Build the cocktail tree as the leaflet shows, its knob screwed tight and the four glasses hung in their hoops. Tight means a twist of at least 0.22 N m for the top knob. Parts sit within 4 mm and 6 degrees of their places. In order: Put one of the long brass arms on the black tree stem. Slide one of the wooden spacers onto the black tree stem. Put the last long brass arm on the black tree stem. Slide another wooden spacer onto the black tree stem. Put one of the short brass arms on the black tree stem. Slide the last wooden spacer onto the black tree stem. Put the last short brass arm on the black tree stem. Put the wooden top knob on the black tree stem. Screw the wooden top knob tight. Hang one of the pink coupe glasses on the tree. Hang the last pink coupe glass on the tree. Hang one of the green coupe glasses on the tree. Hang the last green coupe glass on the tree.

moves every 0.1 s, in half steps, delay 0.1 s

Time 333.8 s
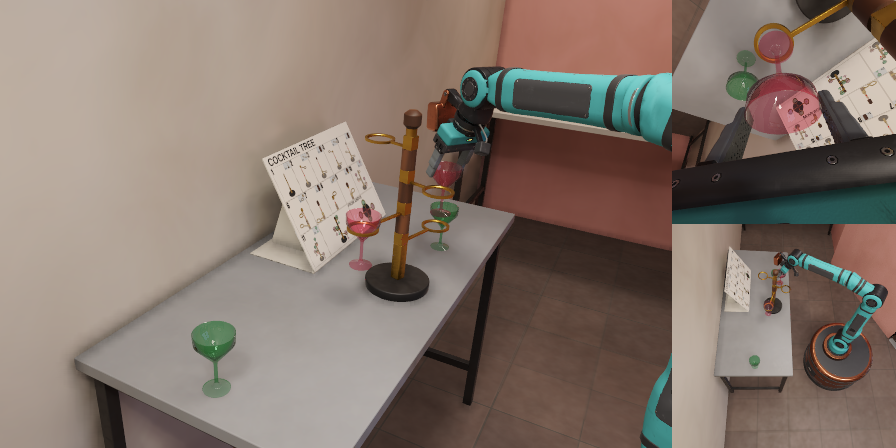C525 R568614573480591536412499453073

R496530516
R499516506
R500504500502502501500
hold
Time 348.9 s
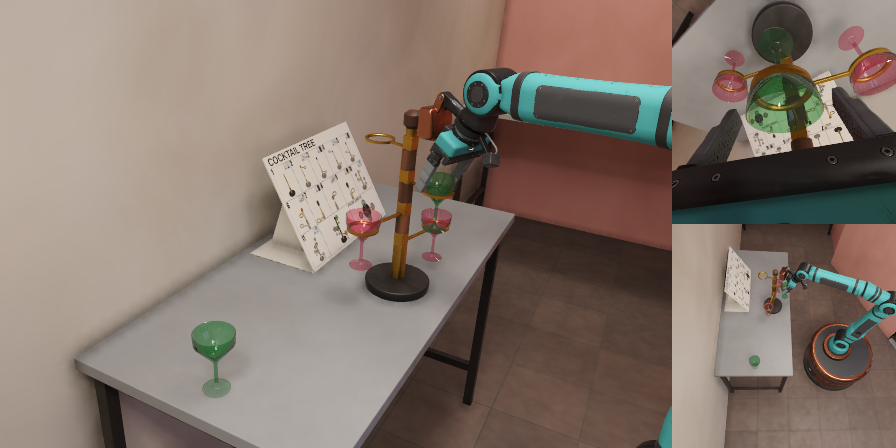C525 R558607537472590533423500436100

hold
R507470488
R513444475500498500500
R509428461502494501500
R498430449500490500500
R471450439500486500500
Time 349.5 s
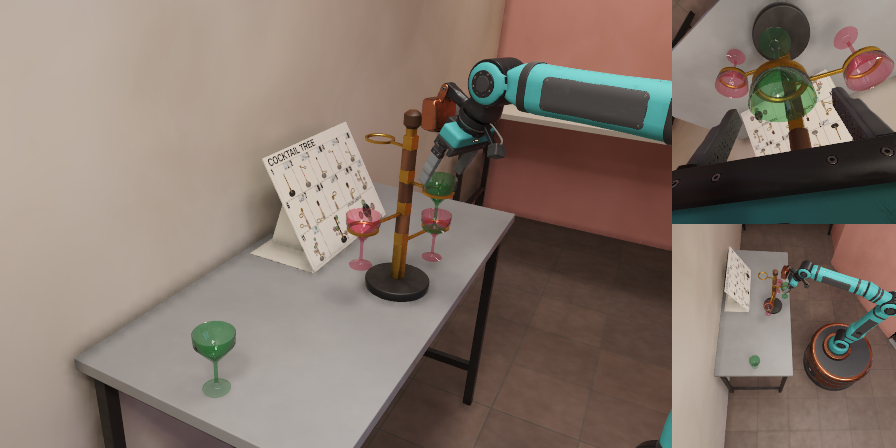C525 R559601534472590533424500436100

R441470427500484500500
R418494420500484500500
R403508416500484500500
R397518414499486501500
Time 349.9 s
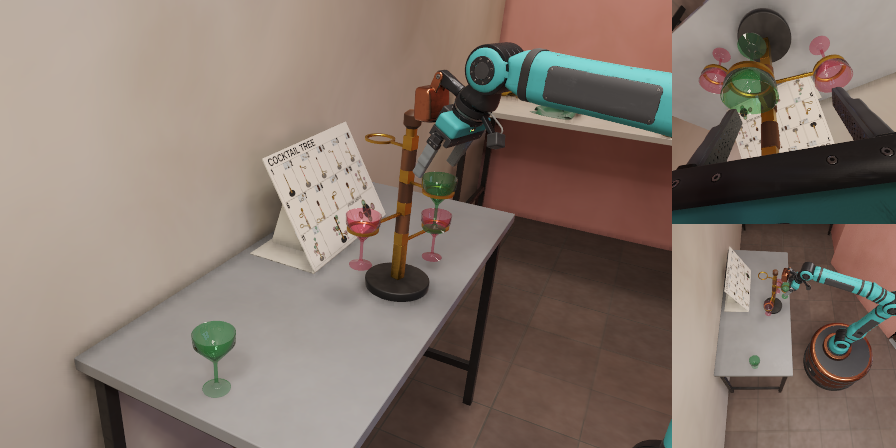C525 R552595524469590531429500430100

R393526415499486501500
R391530415499486501500
R390532416499486501500
R391534417498484501500
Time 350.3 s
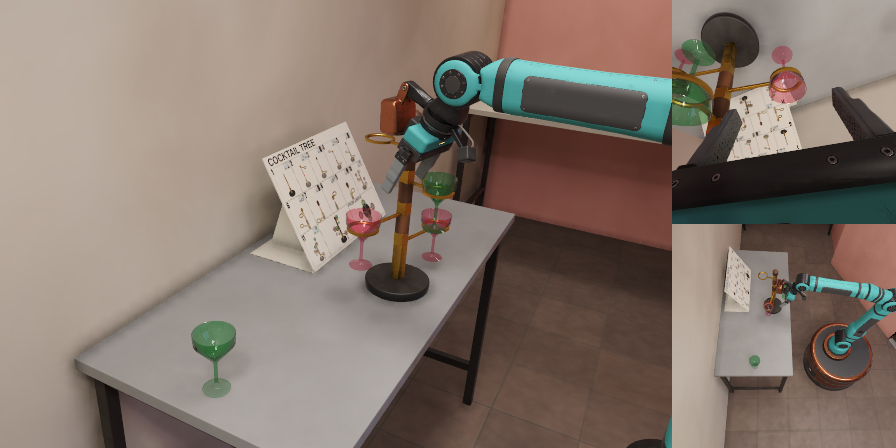C525 R535599510467590529435500424100

R390536417498482501500
R391538418500476503500
R392540416501472502500
R394544416501466502500
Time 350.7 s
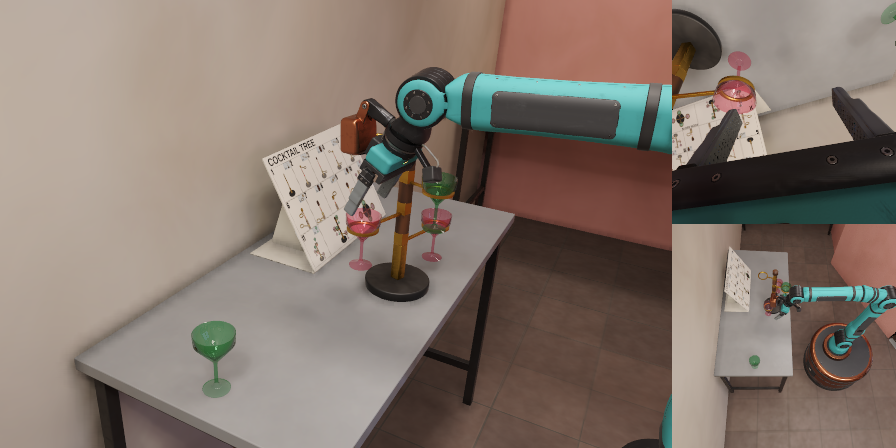C525 R517605497464590525442500418100

R397550414498464501500
R399554418498466501500
R400556419498472501500
R400556420499478503500
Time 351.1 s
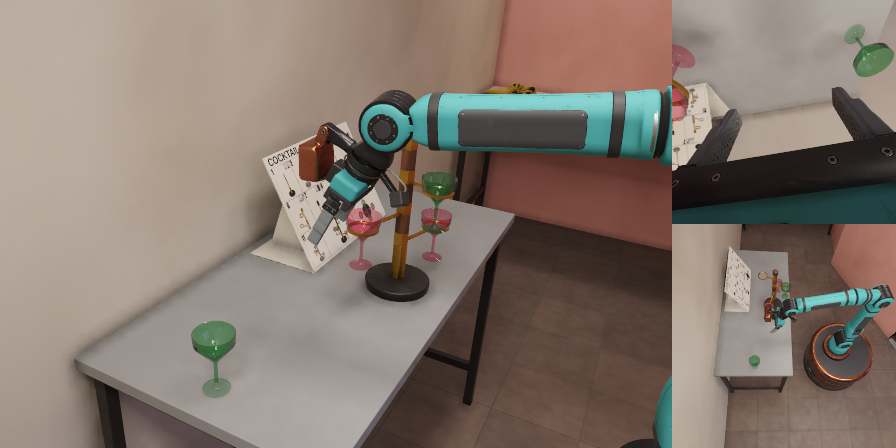C525 R499613484460590519459501409100

R400556420499482503500
R400556422499484503500
R401556422498484501500
R402558424498484501500
